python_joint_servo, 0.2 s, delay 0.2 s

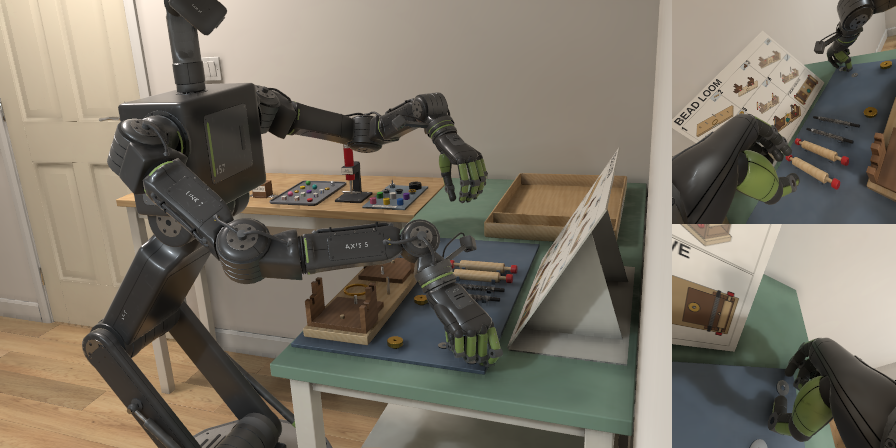R joints 58 18 -56 56 20 -72 63, 671 -215 6, -1 -1 -100, 87 -50 0, 16, tips 17 25 107, 17 69 108, 6 44 74, -10 40 66, -22 39 60. L joints 56 50 -45 100 73 -65 3, 547 194 172, 7 -15 -99, -80 58 -14, 24, tips 15 -27 124, 21 -66 125, 4 -66 125, -13 -67 122, -27 -69 109. Torso joints 406. Base. Camera 927 -1214 608, -41 85 -31, 91 41 -9
right.servo_j([1.018, 0.314, -0.971, 0.978, 0.346, -1.264, 1.103])
right.gripper.move(0.016)
right.move_thumb(0.017, 0.025, 0.107)
right.move_index(0.017, 0.069, 0.108)
right.move_middle(0.006, 0.044, 0.074)
right.move_ring(-0.010, 0.040, 0.066)
right.move_little(-0.022, 0.039, 0.060)
left.servo_j([0.976, 0.866, -0.782, 1.746, 1.274, -1.131, 0.060])
left.gripper.move(0.024)
left.move_thumb(0.015, -0.027, 0.124)
left.move_index(0.021, -0.066, 0.125)
left.move_middle(0.004, -0.066, 0.125)
left.move_ring(-0.013, -0.067, 0.122)
left.move_little(-0.027, -0.069, 0.109)
torso.move(0.406)
base.move(0.000, 0.000, 0.000)

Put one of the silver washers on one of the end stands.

right.servo_j([1.014, 0.308, -0.971, 0.964, 0.342, -1.251, 1.103])
right.move_middle(0.006, 0.044, 0.075)
right.move_ring(-0.009, 0.040, 0.066)
right.move_little(-0.021, 0.039, 0.060)
left.servo_j([0.977, 0.864, -0.783, 1.743, 1.274, -1.131, 0.058])
left.move_thumb(0.015, -0.026, 0.124)
left.move_middle(0.004, -0.067, 0.125)
left.move_ring(-0.013, -0.066, 0.122)
